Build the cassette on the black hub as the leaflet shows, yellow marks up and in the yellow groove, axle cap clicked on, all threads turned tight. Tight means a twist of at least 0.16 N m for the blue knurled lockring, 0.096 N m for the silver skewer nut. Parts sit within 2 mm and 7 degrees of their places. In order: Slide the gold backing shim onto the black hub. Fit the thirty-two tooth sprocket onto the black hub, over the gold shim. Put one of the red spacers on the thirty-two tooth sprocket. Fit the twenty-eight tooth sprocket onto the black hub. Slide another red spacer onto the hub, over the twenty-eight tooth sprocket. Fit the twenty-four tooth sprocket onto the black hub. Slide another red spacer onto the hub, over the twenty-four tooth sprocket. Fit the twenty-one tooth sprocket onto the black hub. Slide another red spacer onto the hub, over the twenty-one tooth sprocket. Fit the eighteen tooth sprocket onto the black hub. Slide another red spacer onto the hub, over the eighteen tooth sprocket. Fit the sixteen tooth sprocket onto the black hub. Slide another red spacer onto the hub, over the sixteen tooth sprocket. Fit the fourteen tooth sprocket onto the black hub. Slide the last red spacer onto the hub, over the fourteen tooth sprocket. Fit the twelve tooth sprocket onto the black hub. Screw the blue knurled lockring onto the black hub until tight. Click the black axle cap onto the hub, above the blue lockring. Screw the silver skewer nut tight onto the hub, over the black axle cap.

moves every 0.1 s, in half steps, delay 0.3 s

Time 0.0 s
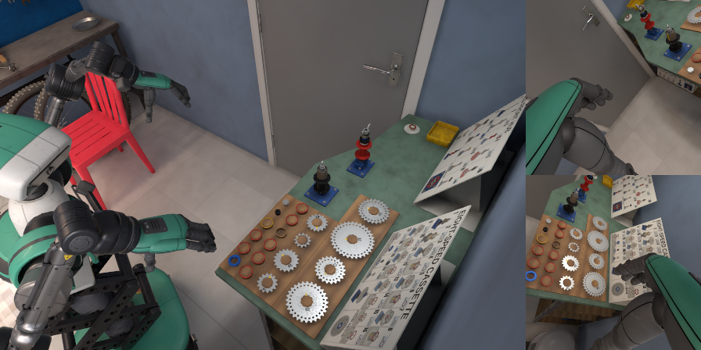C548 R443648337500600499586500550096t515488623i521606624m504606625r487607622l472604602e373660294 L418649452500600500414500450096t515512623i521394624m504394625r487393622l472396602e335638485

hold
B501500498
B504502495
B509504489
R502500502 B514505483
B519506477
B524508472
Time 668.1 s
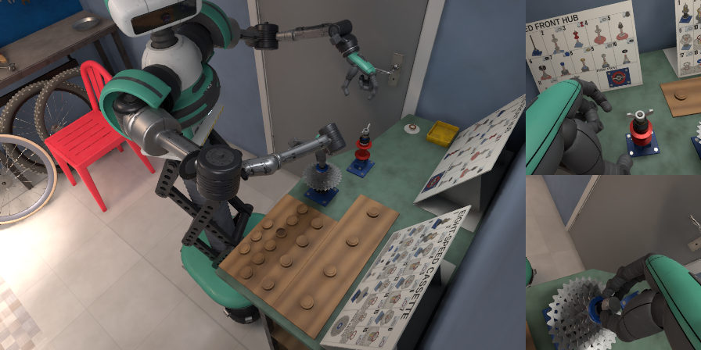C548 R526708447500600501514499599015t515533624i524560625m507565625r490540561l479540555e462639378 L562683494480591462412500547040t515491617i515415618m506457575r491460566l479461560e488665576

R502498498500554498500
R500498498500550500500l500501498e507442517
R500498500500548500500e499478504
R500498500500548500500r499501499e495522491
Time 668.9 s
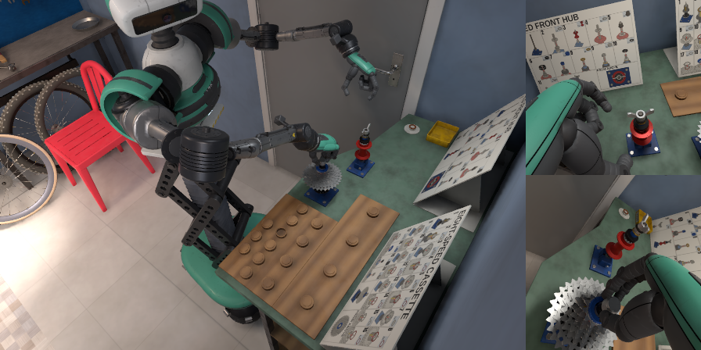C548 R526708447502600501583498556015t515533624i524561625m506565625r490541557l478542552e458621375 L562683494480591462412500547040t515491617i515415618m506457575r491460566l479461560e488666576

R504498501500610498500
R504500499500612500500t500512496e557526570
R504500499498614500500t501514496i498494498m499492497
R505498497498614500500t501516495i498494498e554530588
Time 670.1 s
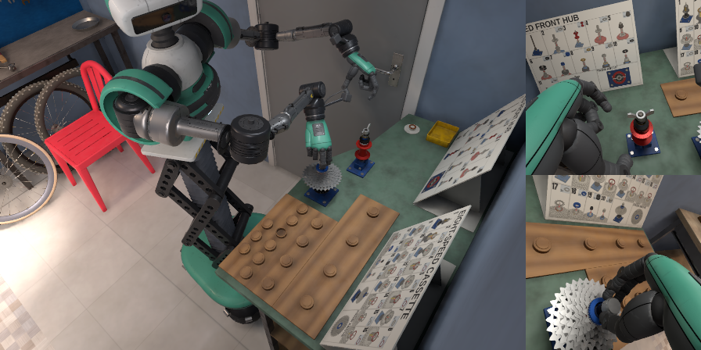C548 R528708447500600498498498400015t515532624i523559625m506563625r490543556l478542551e478643407 L562683494480591462412500547040t515491617i515415618m506457575r491460566l479461560e488665576

hold
Rt501514496i499496499m500494498
Rt501511497i500497499m500496498
R499500496500496500500t500503499i500499499m500499499
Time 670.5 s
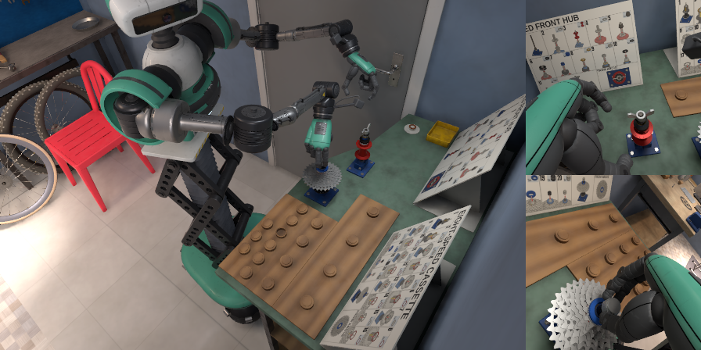C548 R528708447499600497470497405015t515532624i523559625m506563625r490543556l478542551e480641414 L562683494480591462412500547040t515491617i515415618m506457575r491460566l479461560e488665576

R499500496500490500500t500499500i500501500m500501500
R498500498500478502500t500499500m500501500
R498500498500460502500t500499500i500502500m500502500
R500500500500430500500t500499500i500503500m500503500e494470463
R500500502500406500500t500495499i500507500m500505500r500499502l500499501
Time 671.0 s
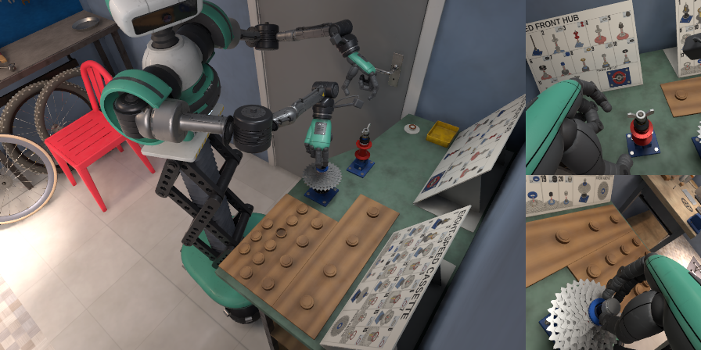C548 R528708447500600497471497404016t515530624i524560624m506564625r490543556l478542551e480641414 L562683495480591462412500547040t515491617i515415618m506457575r491460566l479461560e488665576

R498500502500394500500t500495500i500507501r500498504l500499504
R496500501500392502500r500496505l500499503e476458427
R496498501500394502500t500499500i500503500r500498506l501499505
R496498501500394500500m500500501r500500504l501500503e464460427
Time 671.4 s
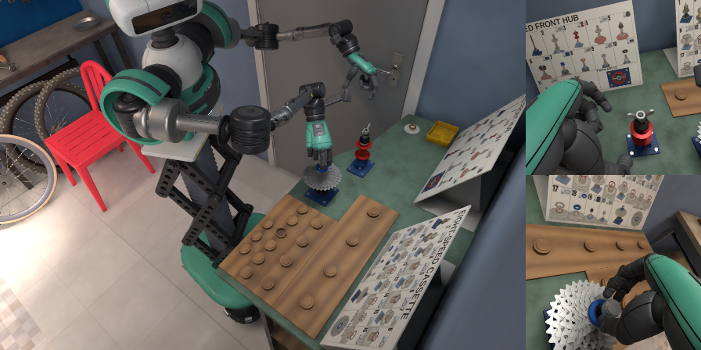C548 R528708447500600497508497400022t515528624i524562624m506566625r490543556l478542551e479635407 L562683494480591462412500547040t515491617i515415618m506457575r491460566l479461560e488665576

R496498499502394500500i500501500r500501503l500500503
R496498499502392500500r500500502l500500502e446468420
R496500499502394500500r500500502
R498496498500396500500r500500502e451472443
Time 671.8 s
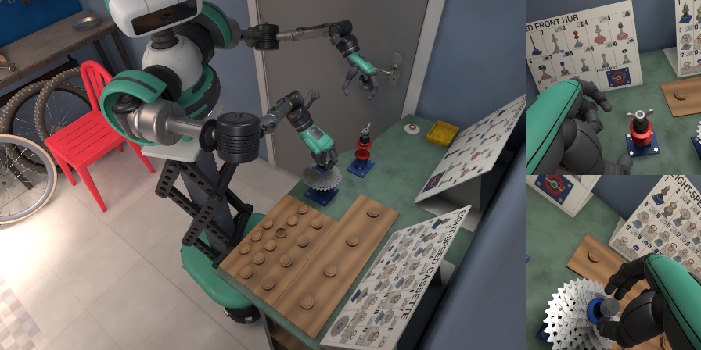C548 R528708447502600498581497441031t515524624i523569625m506570625r490540563l478540556e473628392 L562683494480591462412500547040t515491617i515415618m506457575r491460566l479461560e488665576

R499500496500400500500l501500501
R498500498502406502500e481450493
R500496498504426501500
R505494497502450500500l500499501e508448528
